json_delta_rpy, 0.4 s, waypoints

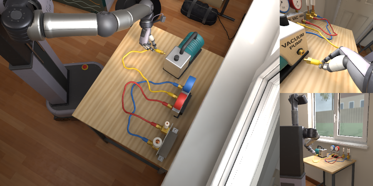R 538 -80 56, 48 -28 -83, -68 -72 -15, 1, tips 13 28 106, 14 45 106, 5 38 53, -8 36 47. Base. Camera 441 -689 1101, 1 35 -94, 100 -9 -2

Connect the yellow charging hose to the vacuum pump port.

{"arm": {"position": {"x": -2.3, "y": -8.1, "z": 6.5}, "rotation": {"roll": 0.0, "pitch": 0.1, "yaw": -6.9}, "thumb": {"thumb_x": 1.0, "thumb_y": 18.2, "thumb_z": -6.0}, "index": {"index_x": 2.9, "index_y": -16.1, "index_z": -6.1}, "middle": {"middle_x": 0.0, "middle_y": -0.7, "middle_z": 0.5}, "ring": {"ring_x": 0.0, "ring_y": -0.3, "ring_z": 0.2}}, "base": {"forward": 0.0, "left": -0.1, "turn_left": 0.0}}
